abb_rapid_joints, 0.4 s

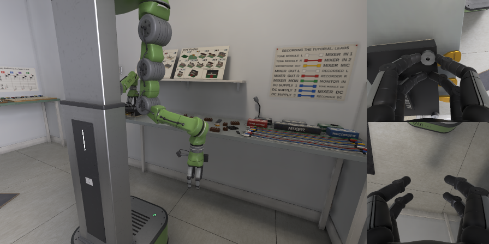R joints 101 -11 -10 105 149 101 35, 36 -434 660, 0 0 -100, 98 22 0, 60, tips 18 -38 147, 18 38 147, -18 38 147, -18 -38 147. L joints 17 4 36 72 120 143 98, 507 340 867, 1 6 -100, -99 14 0, 21, tips 18 18 147, 18 -19 147, -18 -9 144, -18 9 144. Torso joints 727. Base. Camera -608 -677 1107, 87 42 -24, 44 -90 2
T_ROB_R: MoveAbsJ [100.9,-10.9,-10.2,105.2,148.7,101.5,35.1], vmax, fine, tool0;
T_ROB_R: g_MoveTo 60.0;
T_ROB_R: Set_thumb [18.4,-38.1,146.6];
T_ROB_R: Set_index [18.4,37.9,146.8];
T_ROB_R: Set_middle [-18.4,37.9,146.8];
T_ROB_R: Set_ring [-18.4,-37.9,146.8];
T_ROB_L: MoveAbsJ [16.6,3.7,35.8,72.3,120.2,143.0,98.0], vmax, fine, tool0;
T_ROB_L: g_MoveTo 21.0;
T_ROB_L: Set_thumb [18.2,18.4,146.7];
T_ROB_L: Set_index [18.4,-18.6,146.7];
T_ROB_L: Set_middle [-18.4,-8.6,143.9];
T_ROB_L: Set_ring [-18.4,9.5,143.8];
Set_torso [727.0];
Set_base [0.0,0.0,0.0];

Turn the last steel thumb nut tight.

T_ROB_R: MoveAbsJ [101.0,-10.9,-10.2,105.2,148.7,101.5,35.1], vmax, fine, tool0;
T_ROB_R: Set_thumb [18.4,-38.6,146.6];
T_ROB_R: Set_index [18.4,38.2,146.8];
T_ROB_R: Set_middle [-18.4,38.2,146.8];
T_ROB_R: Set_ring [-18.4,-38.2,146.8];
T_ROB_L: MoveAbsJ [16.6,1.3,40.8,68.6,128.1,136.1,52.6], vmax, fine, tool0;
T_ROB_L: g_MoveTo 6.0;
T_ROB_L: Set_thumb [18.3,9.7,143.2];
T_ROB_L: Set_index [18.4,-5.8,142.5];
T_ROB_L: Set_middle [-18.4,-6.1,142.2];
T_ROB_L: Set_ring [-18.4,6.9,142.2];
